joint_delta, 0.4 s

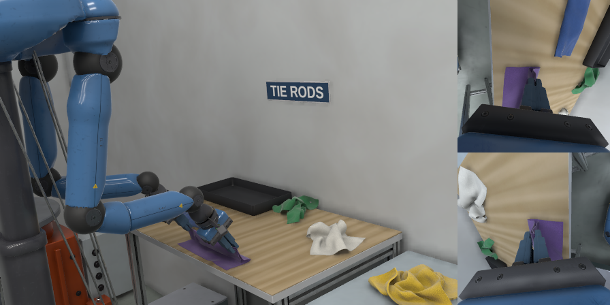R joints -4 -21 108 -3 -53 -85, 429 -202 921, 56 0 -83, -83 1 -56, 8. L joints -34 -12 101 -21 -61 -51, 439 60 922, 57 0 -83, 83 0 57, 3. Torso joints 845. Base. Camera -456 -1422 1544, 58 78 -22, 79 -61 -9

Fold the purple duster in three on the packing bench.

R490467468478612525499 L469471471431577584497 B500500500
